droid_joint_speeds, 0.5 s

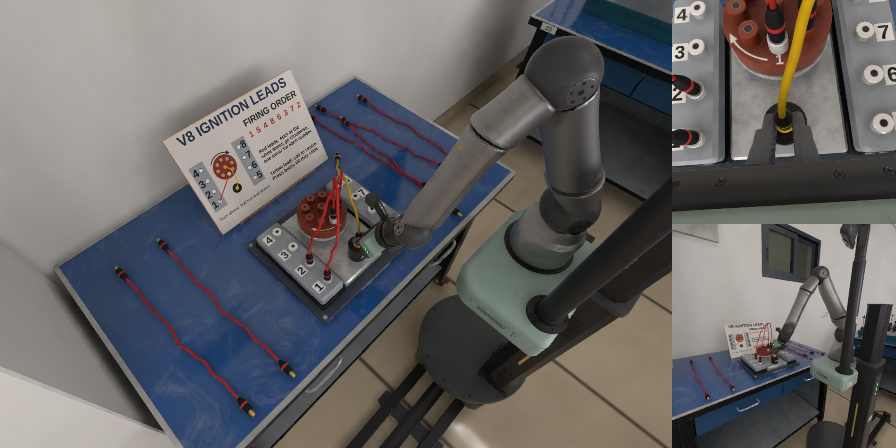R joints -50 22 9 135 -88 33 138, 357 306 918, 58 1 -81, 2 -100 0, 15. Torso joints 526. Base. Camera 12 725 1768, 41 -39 -82, -69 -72 0

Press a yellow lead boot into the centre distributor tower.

[0.01, 0.00, 0.00, -0.01, 0.02, -0.01, -0.03, 0.72, 0.000, 0.000, 0.000, 0.000]
